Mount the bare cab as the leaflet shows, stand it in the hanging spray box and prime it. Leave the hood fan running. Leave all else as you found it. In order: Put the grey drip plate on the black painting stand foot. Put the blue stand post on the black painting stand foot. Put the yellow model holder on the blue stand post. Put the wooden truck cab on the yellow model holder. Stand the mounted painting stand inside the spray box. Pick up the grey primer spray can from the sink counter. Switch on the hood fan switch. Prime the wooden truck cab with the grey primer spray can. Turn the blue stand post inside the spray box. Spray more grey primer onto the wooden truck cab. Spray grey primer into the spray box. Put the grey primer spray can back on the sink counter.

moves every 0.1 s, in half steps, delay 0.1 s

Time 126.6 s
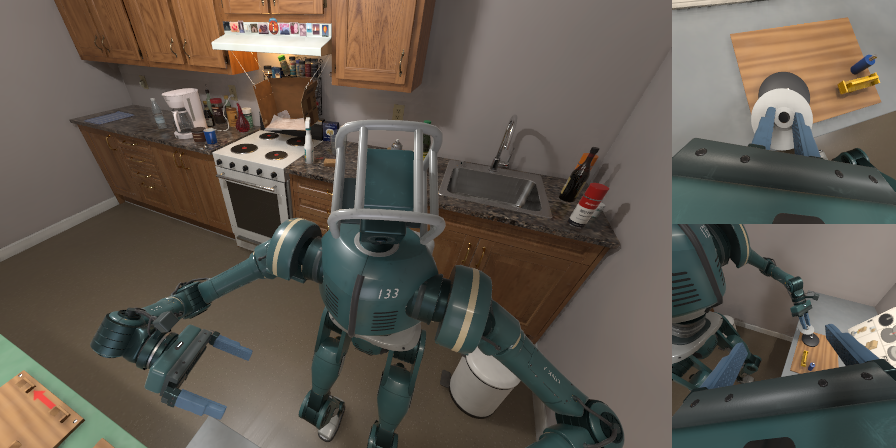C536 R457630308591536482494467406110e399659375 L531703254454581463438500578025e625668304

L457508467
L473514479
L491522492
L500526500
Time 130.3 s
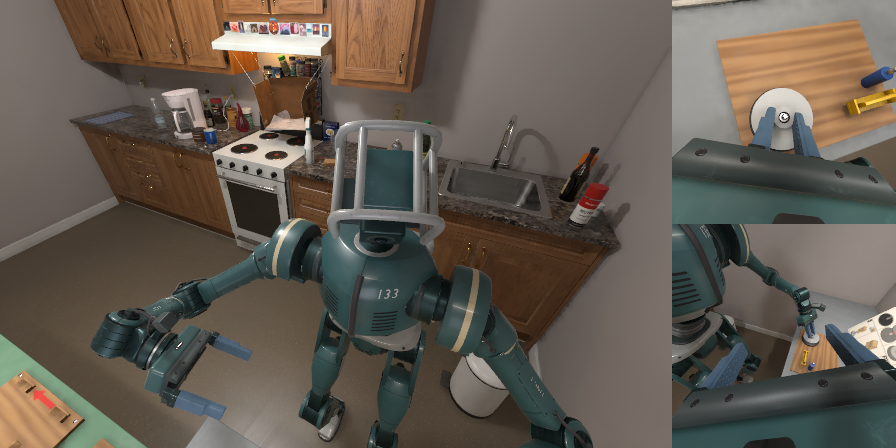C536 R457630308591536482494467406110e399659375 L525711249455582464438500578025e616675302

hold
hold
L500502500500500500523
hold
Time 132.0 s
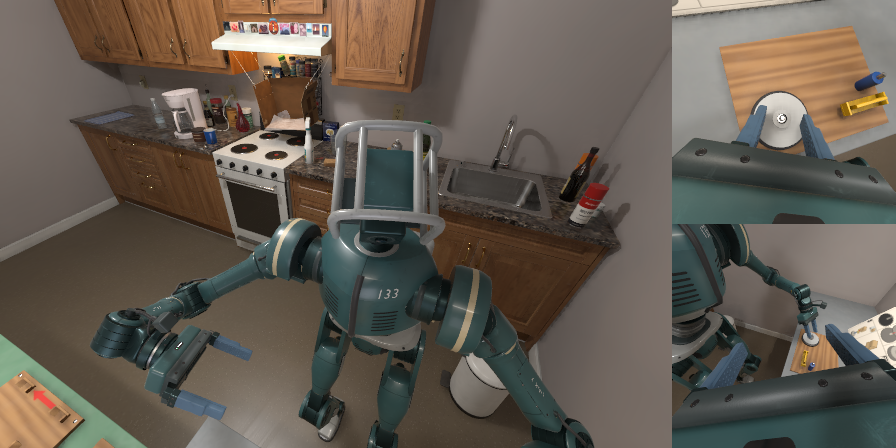C536 R457630308591536482494467406110e399659375 L523705250456582463437500578048e615674300

L498446515500496500500
L513430517500496500500
L517412522501494498500
L518402525501494498500
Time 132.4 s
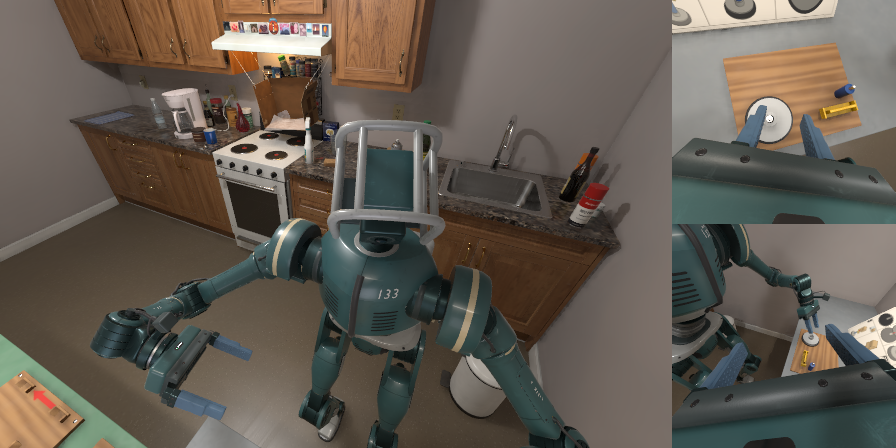C536 R457630308591536482494467406110e399659375 L521693253457582462434500575048e612673296

L516404524501494498503
L514410523501494498500
L510420522502494501500
L499436521502494501500e481464465
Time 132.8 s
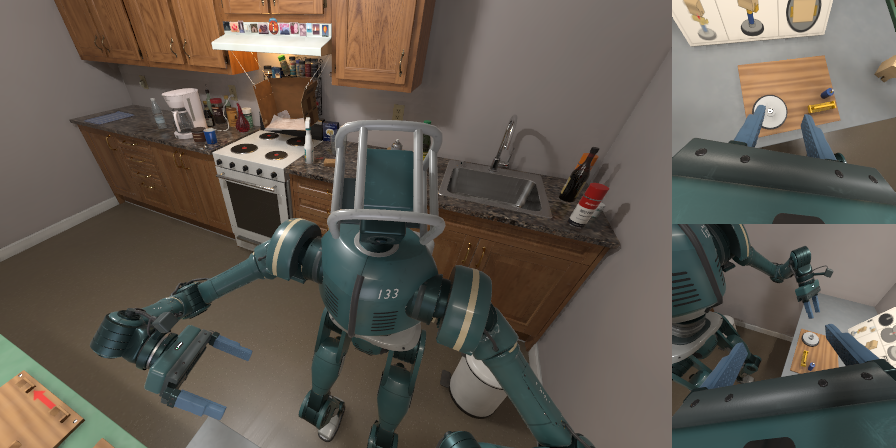C536 R457630308591536482494467406110e399659375 L525672258460582460431501572051e610666289

L491452518501494498500e482458464
L484472514501494498500e481464470
L476490513e477472476
L468508511500496500500e471492482
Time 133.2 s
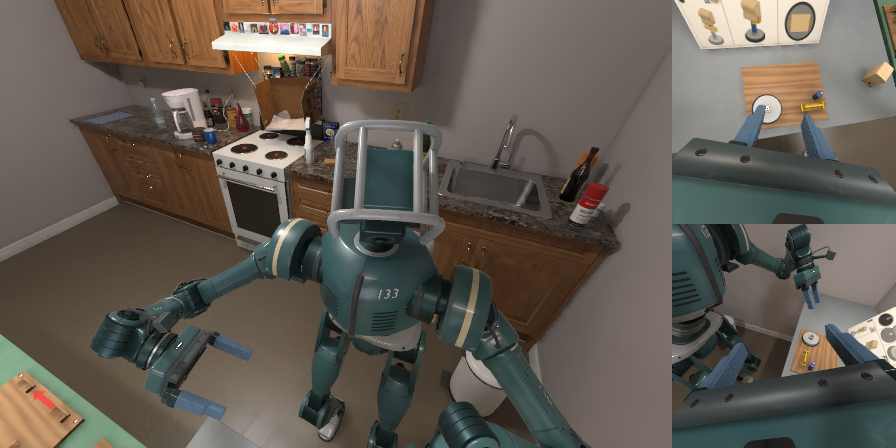C536 R457630308591536482494467406110e399659375 L523661262461583459427500569051e606659282

L458524507500494500500e463502484
L449544506e460516489
L441558504502496501500
L437568504502496501500
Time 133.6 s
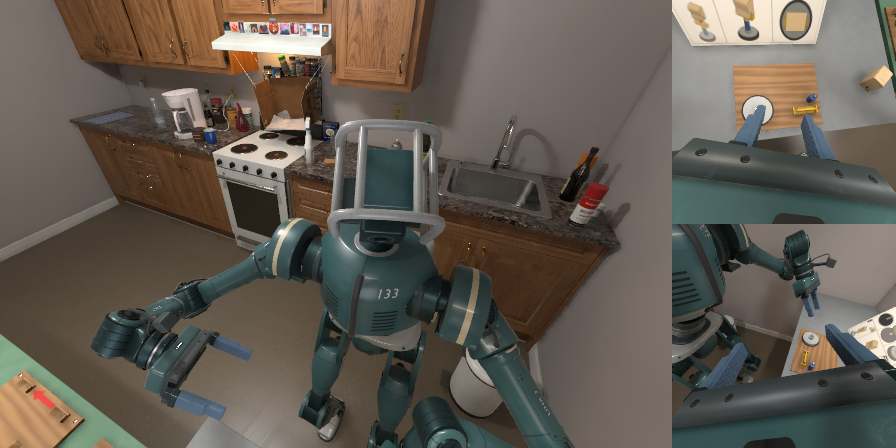C536 R457630308591536482494467406110e399659375 L515666264463583458425501566051e599659279

L433574502500496500500
L432578501500496500500
L433578502500494500500
L433578502
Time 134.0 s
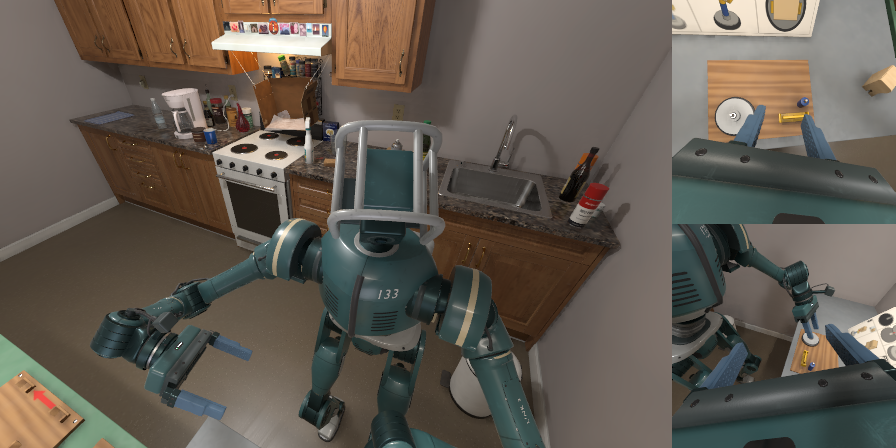C536 R457630308591536482494467406110e399659375 L501682264465583457423500564051e588667280

L433578502501496503500
L446564500501496503500
L462544500
L481524500500498500500
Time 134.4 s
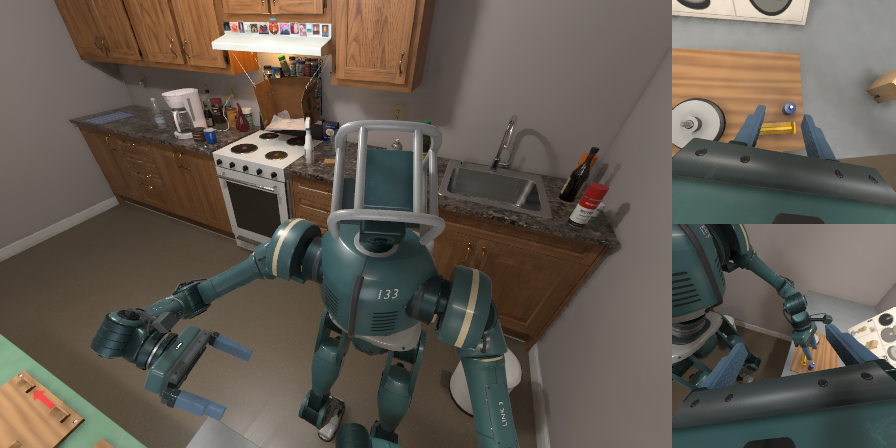C536 R457630308591536482494467406110e399659375 L488698265466583456421500561051e578674283

hold
hold
L500498500
hold
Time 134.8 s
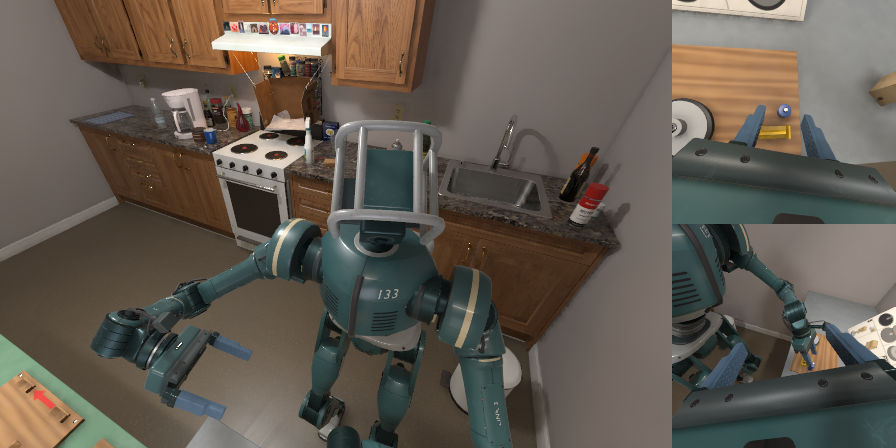C536 R457630308591536482494467406110e399659375 L485701265467583456420500560051e575676284

hold
L496512495500500500497
L490528489
L483544485500502500494
L483552482499502502491
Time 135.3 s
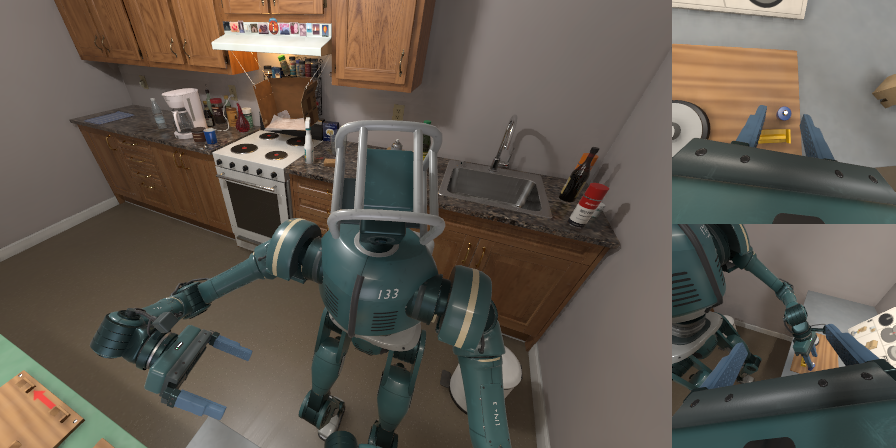C536 R457630308591536482494467406110e399659375 L484704263467583456420500560044e575676284

L487550487
L494540494
L498528499
L500518500
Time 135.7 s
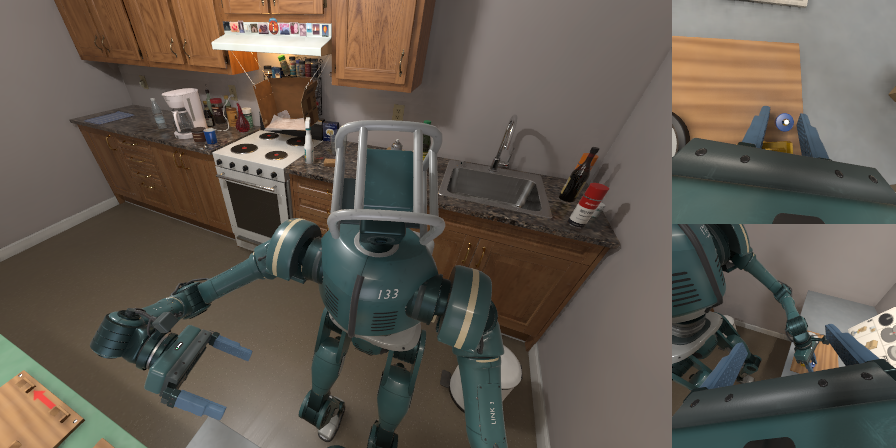C536 R457630308591536482494467406110e399659375 L482714261466583456421500561039e574679286

L500510500
hold
hold
L500500500500500500461
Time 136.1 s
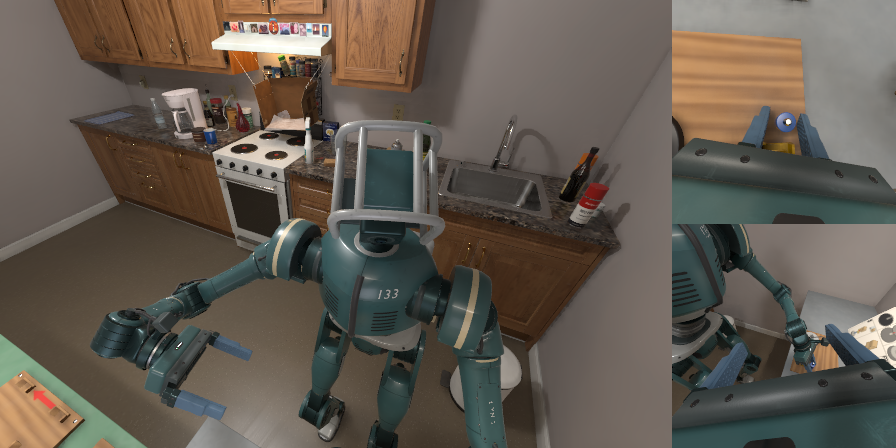C536 R457630308591536482494467406110e399659375 L482716261466583456421500561039e575680287

hold
hold
hold
hold
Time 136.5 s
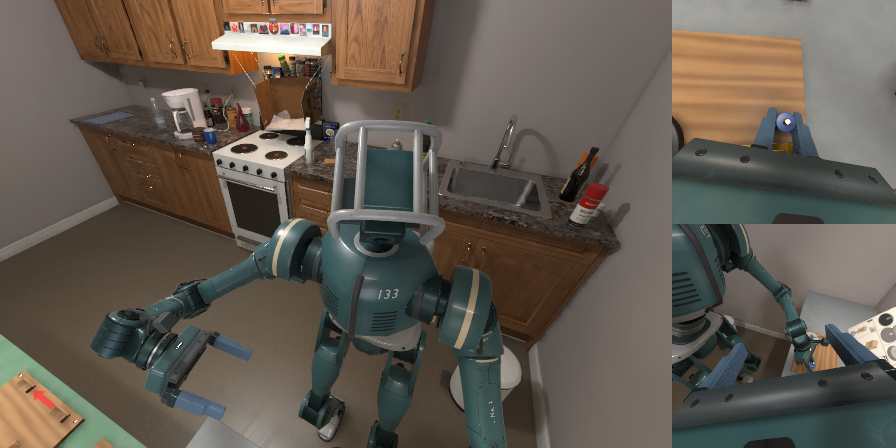C536 R457630308591536482494467406110e399659375 L482716261466583456421500561021e575680287

hold
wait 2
L500478500
L503454499
L518440494
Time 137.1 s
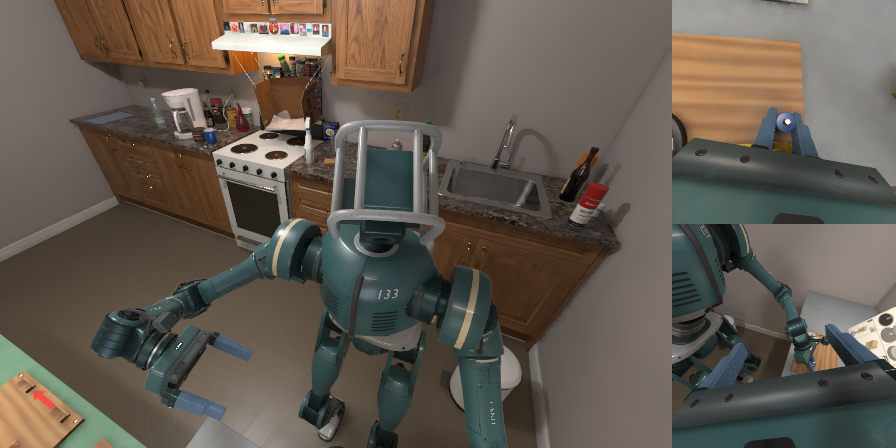C536 R457630308591536482494467406110e399659375 L482711261466583456421500561021e575678286

L537444490
L565462479
L587486473501500498500
L599500469
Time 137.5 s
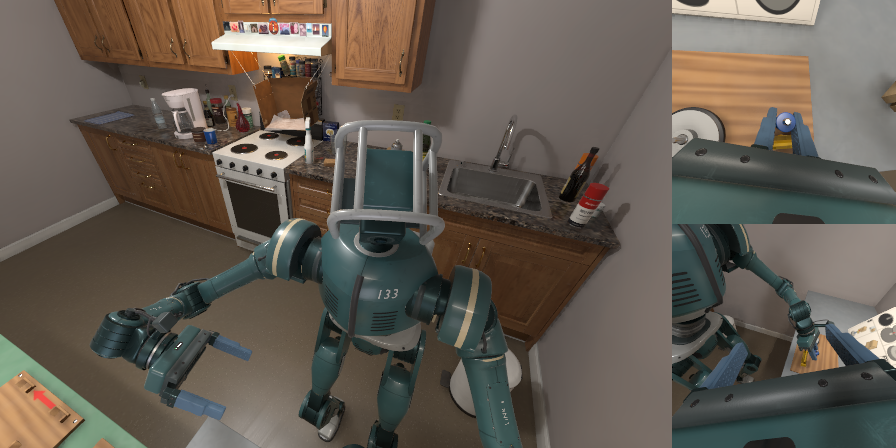C536 R457630308591536482494467406110e399659375 L492703258466583456421500561021e581675284

L599502469
L601502468
L596500470
L579500474
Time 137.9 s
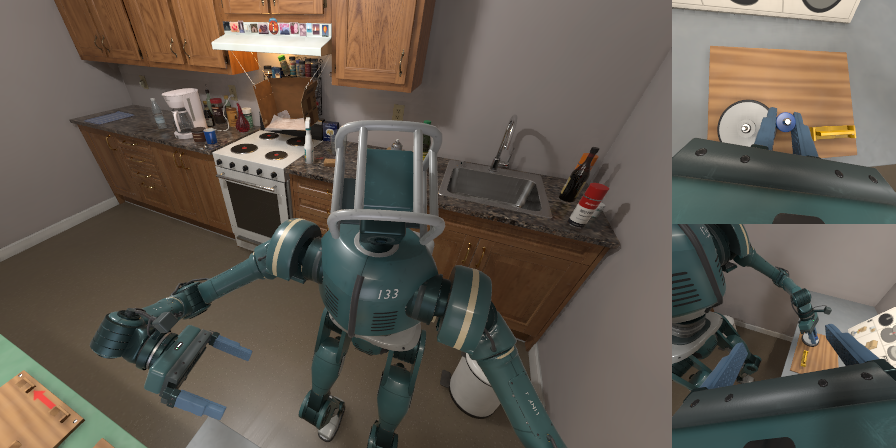C536 R457630308591536482494467406110e399659375 L513703251466583456421500561021e602669287

L558502482
L531502491
hold
hold
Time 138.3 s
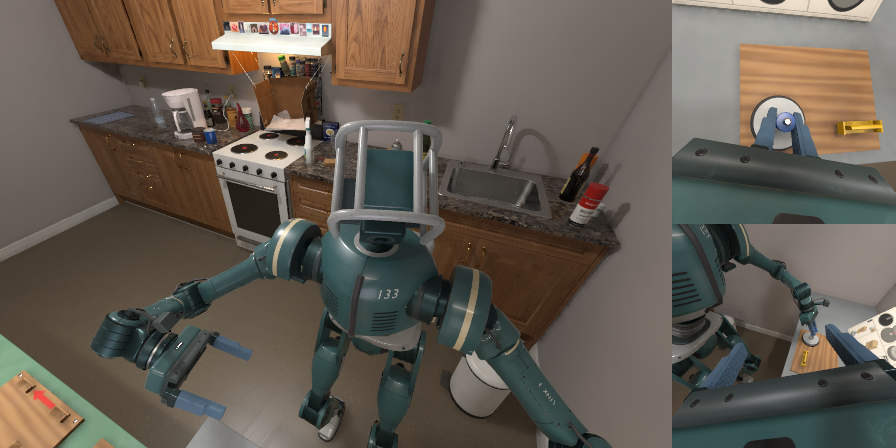C536 R457630308591536482494467406110e399659375 L524703248466583456421500561021e615664291

hold
L505502496
L510506495
L509510496
L503512499
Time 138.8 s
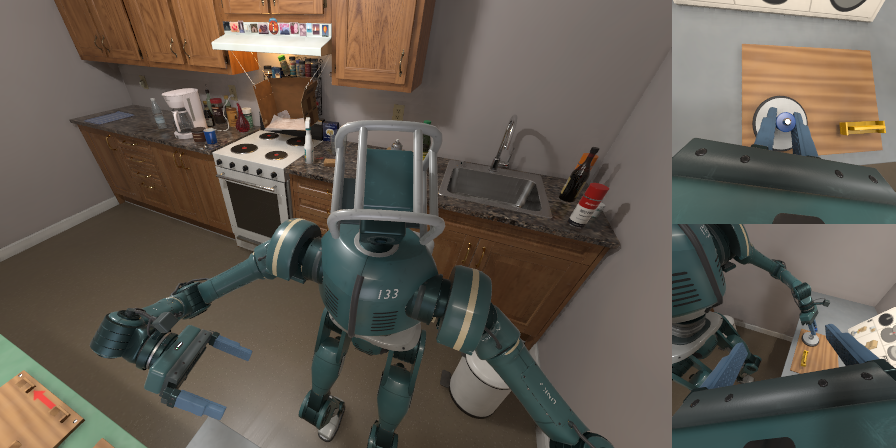C536 R457630308591536482494467406110e399659375 L524704247466583456421500561021e615663291

L500514500
L500516500
L500516500501500498500
hold
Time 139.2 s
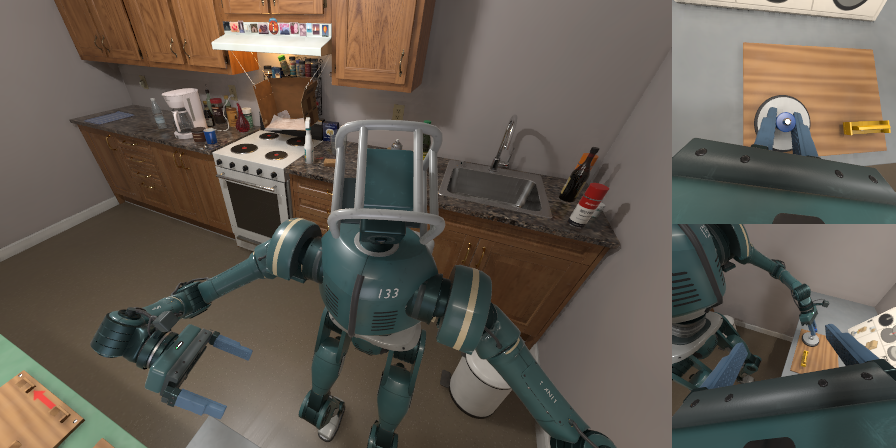C536 R457630309591536482494467406110e399659375 L525705247465582455421500561021e616663292

hold
hold
L500502500
L500490500
L500488500
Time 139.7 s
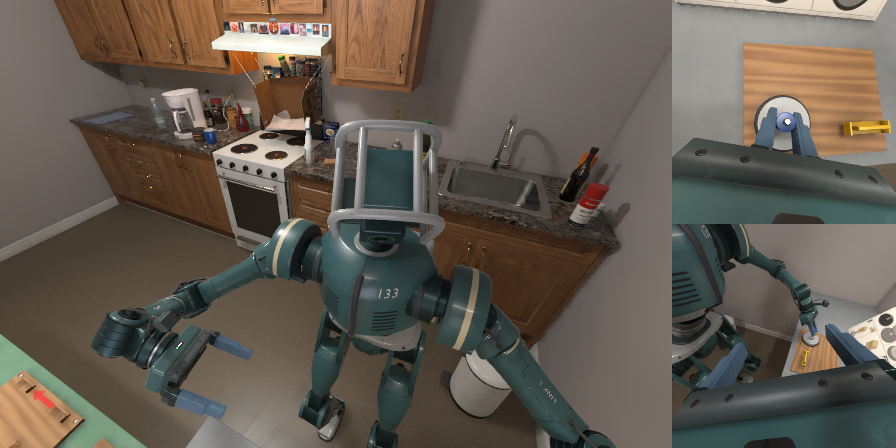C536 R457630309591536482494467406110e399659375 L525705247466583455421500561021e616663291

L499490502
hold
hold
hold
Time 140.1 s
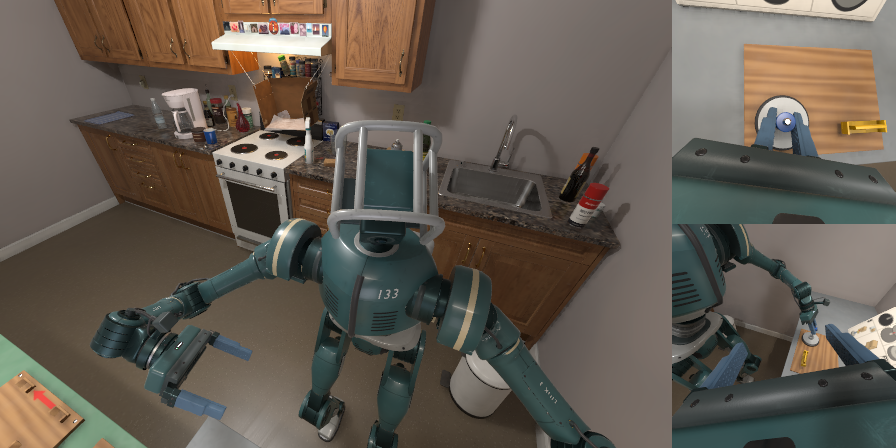C536 R457630308591536482494467406110e399659375 L525703247467583456421500561021e616663291

L500500500
hold
L495504501
L489506503499500502500
L489510503
L496512500
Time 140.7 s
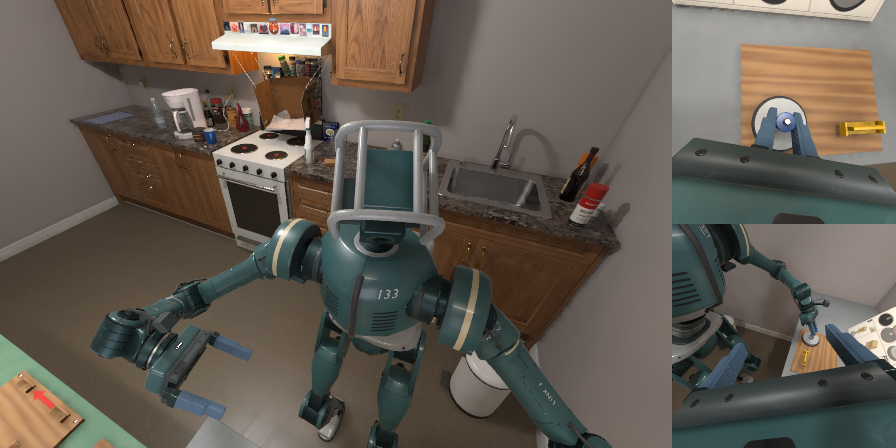C536 R457630308591536482494467406110e399659375 L523704247466583456421500561021e615664291

L500514500
L502514501
L500514500
L500514500
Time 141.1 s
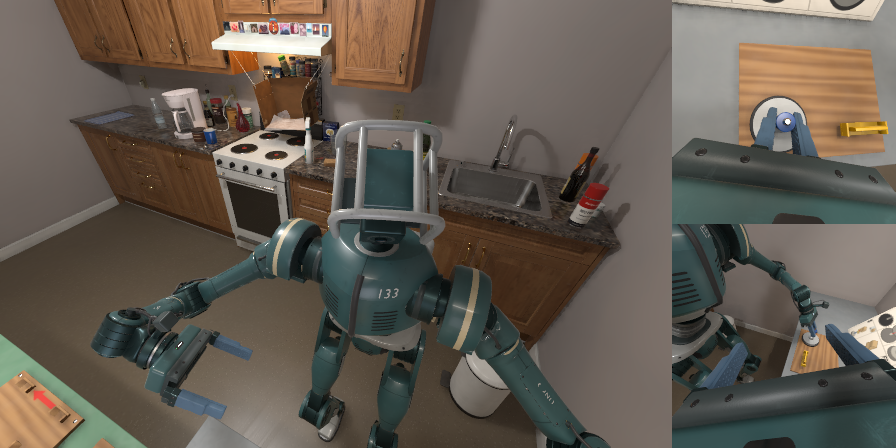C536 R457630309591536482494467406110e399659375 L523705247466582455421500561021e614665291

hold
hold
hold
hold
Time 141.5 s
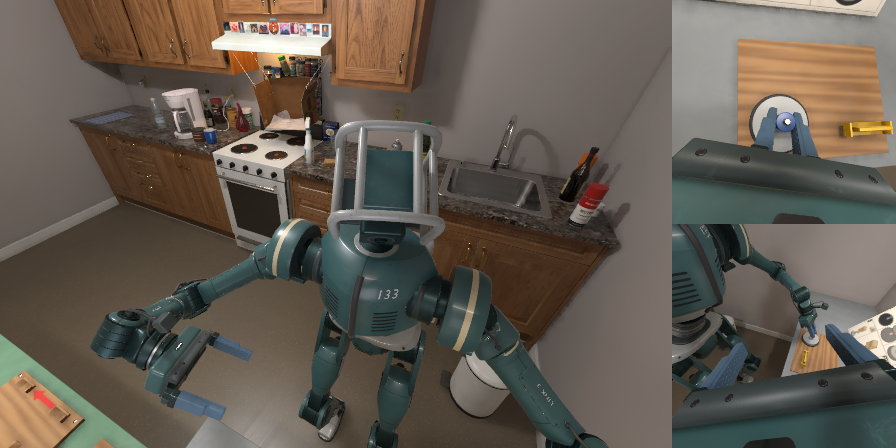C536 R457630308591536482494467406110e399659375 L523707247466583456421500561021e614665291

L500498500
hold
hold
L500498500
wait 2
L500508500
